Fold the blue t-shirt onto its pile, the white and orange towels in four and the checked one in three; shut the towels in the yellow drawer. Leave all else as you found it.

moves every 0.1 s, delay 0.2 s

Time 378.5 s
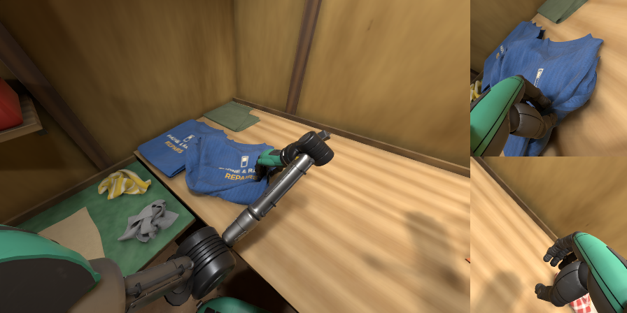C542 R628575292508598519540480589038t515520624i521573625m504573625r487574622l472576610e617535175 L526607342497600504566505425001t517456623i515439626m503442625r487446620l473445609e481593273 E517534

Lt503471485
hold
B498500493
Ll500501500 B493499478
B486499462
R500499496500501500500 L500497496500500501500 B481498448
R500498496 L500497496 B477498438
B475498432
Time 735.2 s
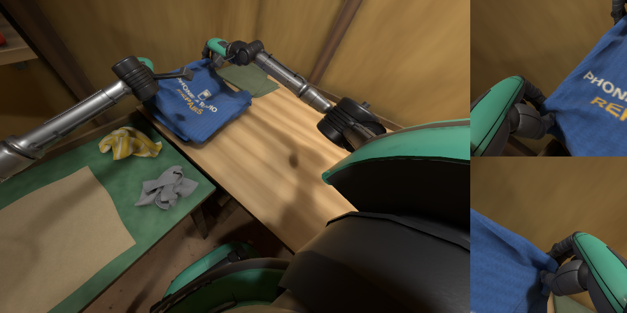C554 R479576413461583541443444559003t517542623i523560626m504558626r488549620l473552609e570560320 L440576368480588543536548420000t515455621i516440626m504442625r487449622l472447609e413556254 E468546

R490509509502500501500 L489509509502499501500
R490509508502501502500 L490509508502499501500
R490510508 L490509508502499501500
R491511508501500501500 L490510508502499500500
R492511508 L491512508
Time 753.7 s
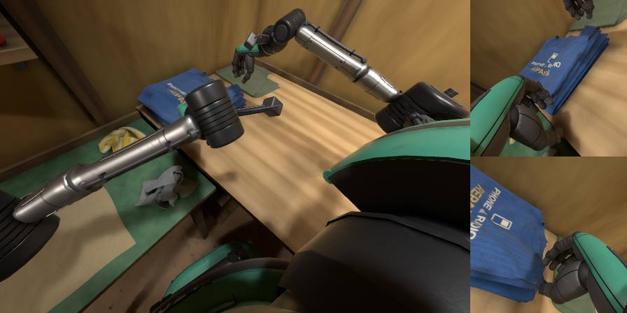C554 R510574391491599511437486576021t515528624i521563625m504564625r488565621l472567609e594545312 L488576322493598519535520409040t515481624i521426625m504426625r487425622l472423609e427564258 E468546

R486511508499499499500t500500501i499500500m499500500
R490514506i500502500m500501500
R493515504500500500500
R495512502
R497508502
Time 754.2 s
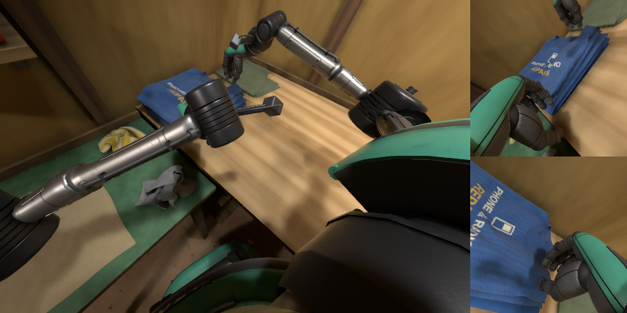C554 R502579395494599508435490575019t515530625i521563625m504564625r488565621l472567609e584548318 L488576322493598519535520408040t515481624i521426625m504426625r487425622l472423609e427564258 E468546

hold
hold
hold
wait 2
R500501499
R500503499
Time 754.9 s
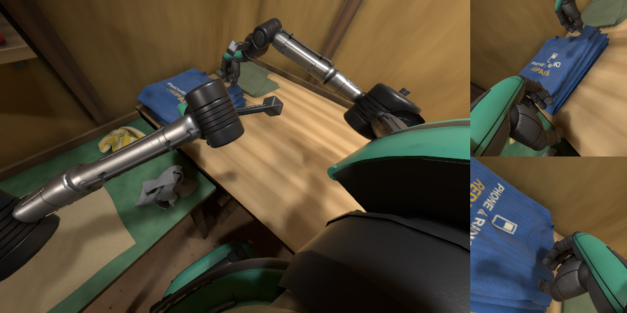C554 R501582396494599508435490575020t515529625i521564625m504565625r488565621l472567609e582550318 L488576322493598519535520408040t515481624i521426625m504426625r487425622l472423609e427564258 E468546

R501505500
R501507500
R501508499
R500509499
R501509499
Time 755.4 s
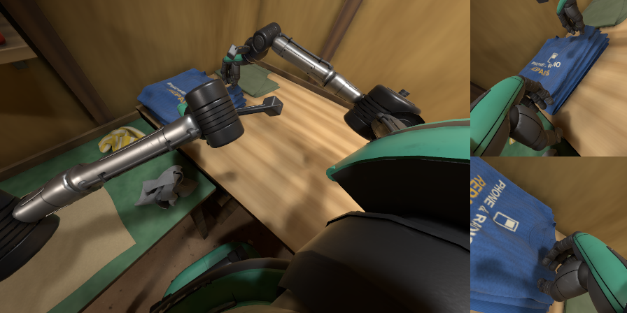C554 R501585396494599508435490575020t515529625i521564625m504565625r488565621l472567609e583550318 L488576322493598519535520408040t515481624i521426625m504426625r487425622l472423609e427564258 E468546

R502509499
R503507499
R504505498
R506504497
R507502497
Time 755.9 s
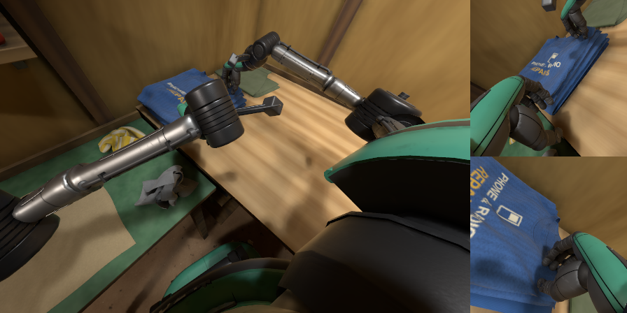C554 R502589395493599508435490575020t515529625i521564625m504565625r488565621l472567609e584551317 L488576322493598519535520408040t515481624i521426625m504426625r487425622l472423609e427564258 E468546

R506499498
R505496498
R504494498t500500499
R503492498
R502490499
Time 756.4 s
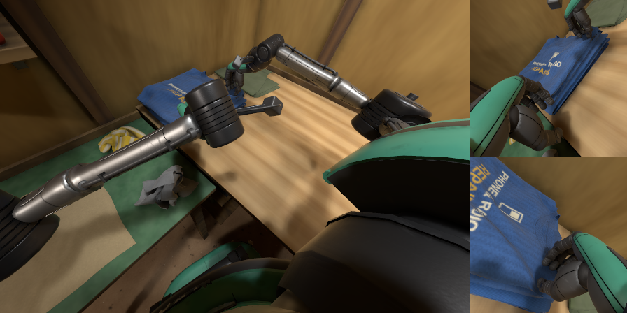C554 R505589394494599508435490575020t515529625i521564625m504565625r488565621l472567609e587551315 L488576322493598519535520408040t515481624i521426625m504426625r487425622l472423609e427564258 E468546

R501489499
R501489499
R501490499
R502491500
R501492500
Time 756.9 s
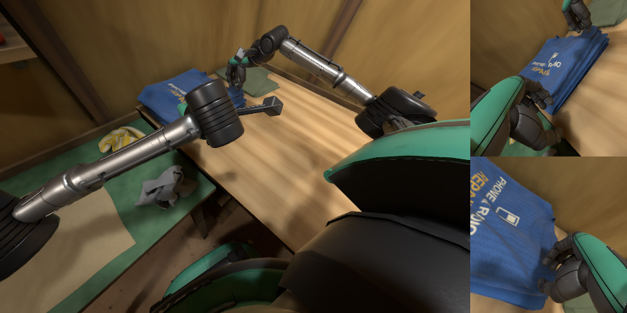C554 R506584394493599508435490575020t515529624i521564625m504565625r488565621l472567609e588549315 L488576322493598519535520408040t515481624i521426625m504426625r487425622l472423609e427564258 E468546

R501493500
R500495499
hold
hold
hold
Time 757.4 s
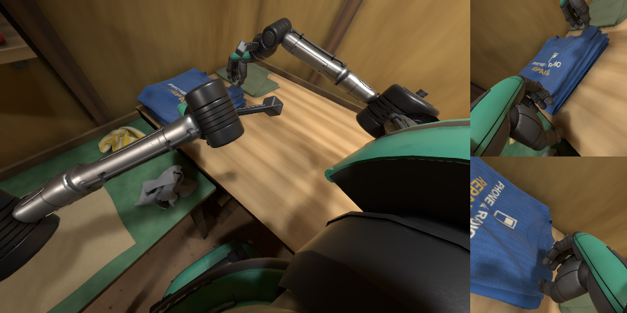C554 R507581393494599508435490575020t515529624i521564625m504565625r488565621l472567609e588548315 L488576322493598519535520408040t515481624i521426625m504426625r487425622l472423609e427564258 E468546

R502496498501500500500t500493500i500507500m500507500r500507500l500507500 L500499499
R505491495502500501500t500490500i500510500m500510500r500510500l500510500 L501497498501500500500
R509484492503500503500 L503495497502500501500
R512479488503500504500 L504493496503500501500
R515476483504500504500 L504492496503500501500
R517477479505500504500 L504493496502500501500
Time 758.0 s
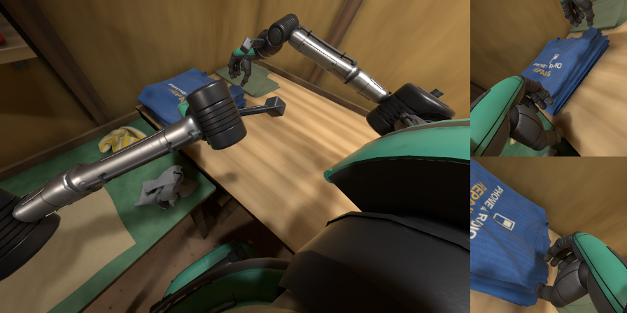C554 R509576391491599511435486575038t515520624i521573625m504574625r488574621l472576609e591546313 L489574322492597521535522409040t515481624i521426625m504426625r487425622l472423609e427564258 E468546

R518481475504501504500 L503493497502500501500
R518486472503501503500 L503494497
R518489470503501503500 L502495497502500501500e499495502
R519491468503501503500 L502496497e499494502
R519492467503502503500e520465460 L502496498501500500500e499494502
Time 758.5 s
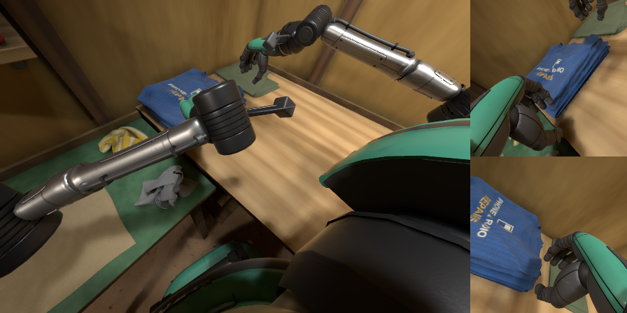C554 R518566379485597519438475574040t515519624i521574625m504575625r488575621l472577609e606534301 L490571320491596525534526410040t515481624i521426625m504426625r487425622l472423609e428562260 E468546

R518492468503502503500 L502495498501500500500e498492503
R517493471503501503500 L502496498502500501500e497491503
R515494474502501502500 L502497498e498491503
R511495481501501501500 L501498499
R507497488501500501500 L500498499
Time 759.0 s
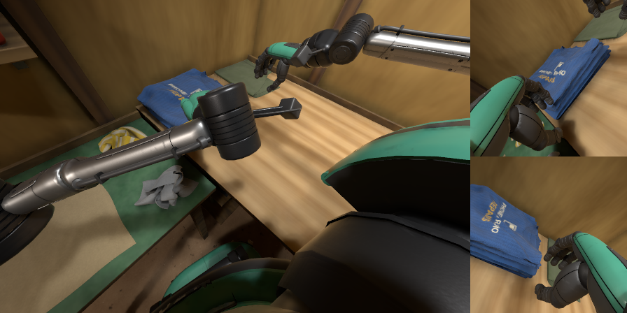C554 R528562363480594526441467574040t515519624i521574625m504575625r488575621l472577609e616517280 L491569319489596528534530411040t515481624i521426625m504426625r487425622l472423609e427559261 E468546

R504499495
hold
hold
hold
B492502500
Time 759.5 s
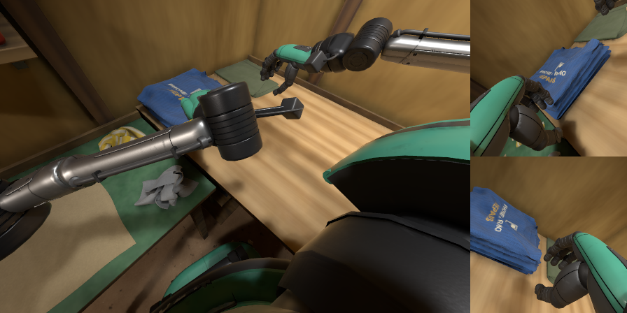C554 R531561358479594527442465574040t515519624i521574625m504575625r488575621l472577609e618512271 L492568319489596528534530411040t515481624i521426625m504426625r487425622l472423609e427557261 E468546

B478505500
B462509500
L503496493 B451512500
B445514500
B446513500
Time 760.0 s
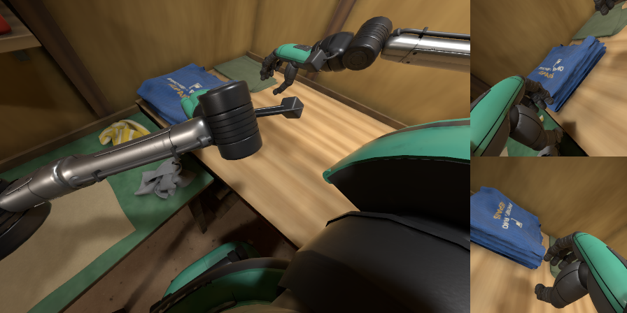C554 R531561358479594527442466574040t515519624i521574625m504575625r488575621l472577609e617512272 L492569319490596527534529411040t515481624i521426625m504426625r487425622l472423609e426557263 E468546

R499501501 B453512500
L499501503500500500500 B464509500
B479505500
hold
hold
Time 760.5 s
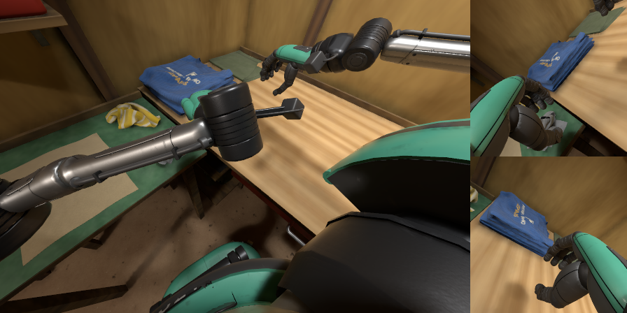C554 R530560358479594528442465574040t515519624i521574625m504575625r488575621l472577609e617512273 L492568319489595528534530411040t515481624i521426625m504426625r487425622l472423609e426557264 E469546

hold
hold
hold
hold
L500500500
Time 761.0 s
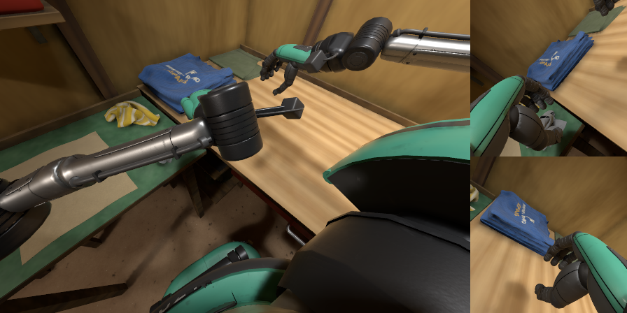C554 R531561358479594527442466574040t515519624i521574625m504575625r488575621l472577609e618512271 L492568319489595528534530411040t515481624i521426625m504426625r487425622l472423609e427557261 E468546

hold
hold
hold
B500500499
B499499494
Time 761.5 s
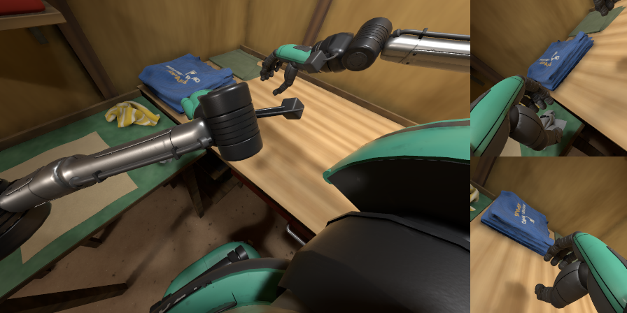C554 R531561358479594527442466574040t515519624i521574625m504575625r488575621l472577609e618512271 L492568319489595528534530411040t515481624i521426625m504426625r487425622l472423609e427557261 E468546

B498498486
B497498478
B496497470
B495496462
B494495455
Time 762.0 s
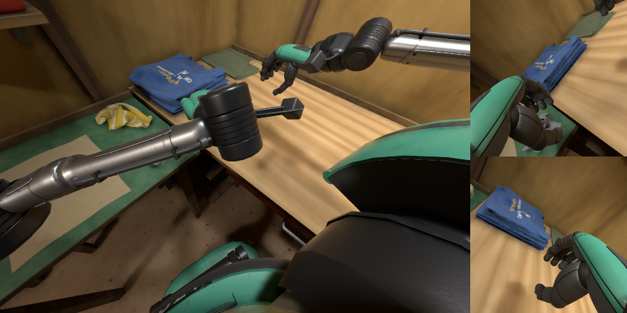C554 R531561358479594527442466574040t515519624i521574625m504575625r488575621l472577609e617512272 L492568319489595528534530411040t515481624i521426625m504426625r487425622l472423609e426557260 E469546

B493494448
B492493441
B491493436
B490493431
B489492426
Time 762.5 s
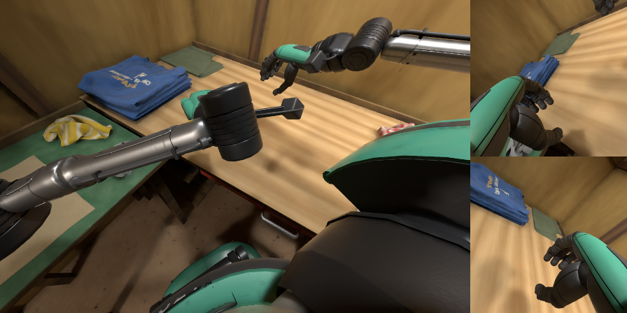C554 R531561358479594527442466574040t515519624i521574625m504575625r488575621l472577609e616512274 L492568319489595528534530411040t515481624i521426625m504426625r487425622l472423609e425557259 E468546

B489491422
B489491420
B489491418
B488491417
B488491416
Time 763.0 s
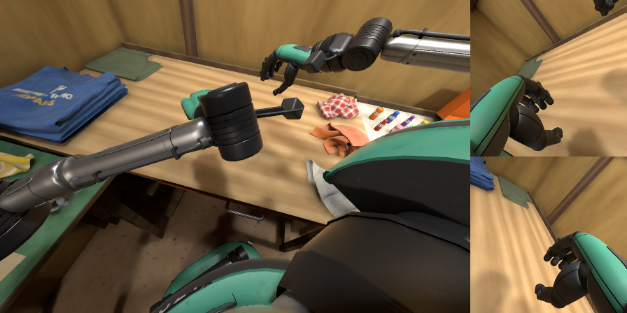C554 R531561358479594527442466574040t515519624i521574625m504575625r488575621l472577609e615512274 L492568319489595528534530411040t515481624i521426625m504426625r487425622l472423609e425557259 E468546

B488492416
B488492417
B489491420
B489491423
B490492426
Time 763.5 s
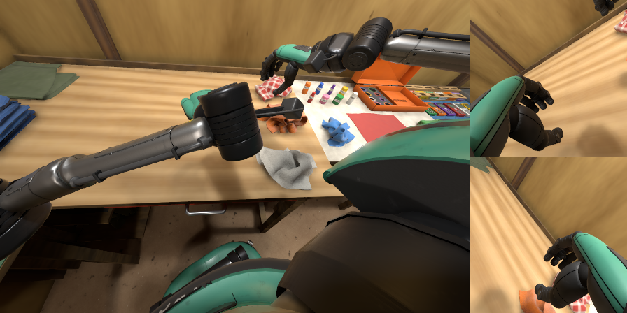C554 R531561358479594527442466574040t515519624i521574625m504575625r488575621l472577609e615512274 L492568319489595528534530411040t515481624i521426625m504426625r487425622l472423609e425557259 E468546

B490493430
B491493436
B492493442
B493494448
B494495454
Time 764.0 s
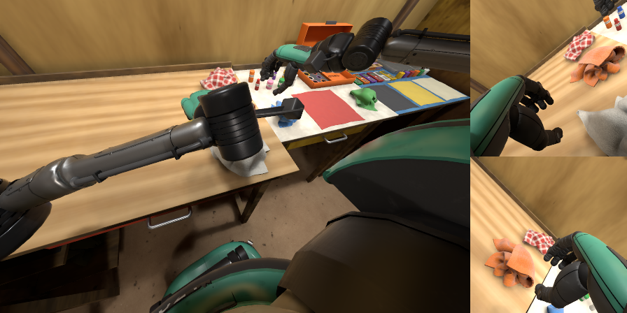C554 R531561358479594527442466574040t515519624i521574625m504575625r488575621l472577609e616512273 L492568319489595528534530411040t515481624i521426625m504426625r487425622l472423609e425557260 E468546

B495496461
B496497469
B497497478
B498498486
hold
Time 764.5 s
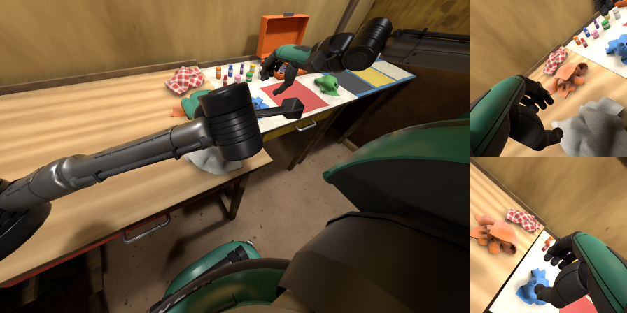C554 R531561358479594527442466574040t515519624i521574625m504575625r488575621l472577609e617512272 L492568319489595528534530411040t515481624i521426625m504426625r487425622l472423609e426557261 E468546

hold
hold
E506502
E525506
E547510
